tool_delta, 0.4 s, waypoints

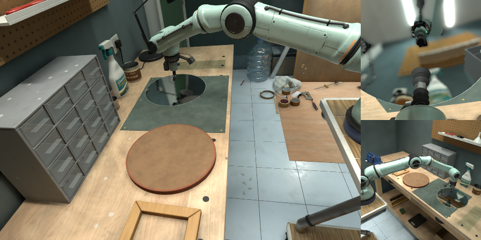R -94 519 990, -2 100 2, -19 2 -98, 40. Camera 582, -8 61 79, 99 13 0

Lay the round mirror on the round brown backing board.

R490480519500499500500
